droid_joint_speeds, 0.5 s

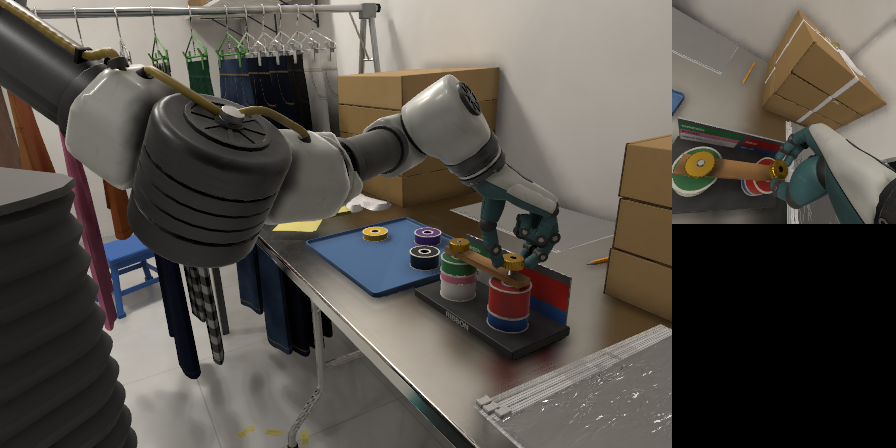R joints 0 59 90 26 -69 64, 417 -626 119, 0 0 -100, 54 -84 0, 24, tips 15 26 124, 23 65 126, 6 64 126, -10 43 57, -22 41 52. Torso joints 343. Base. Camera -191 -707 384, 81 47 -34, 48 -87 -6

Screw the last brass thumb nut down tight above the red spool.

[0.00, -0.02, -0.01, -0.02, 0.01, -0.01, 0.91, 0.000, 0.000, 0.000, 0.000, 0.000, 0.000, 0.000, 0.000, 0.000, 0.000, 0.000, 0.000, 0.000, 0.000, 0.000, 0.000, 0.000, 0.000, 0.000]
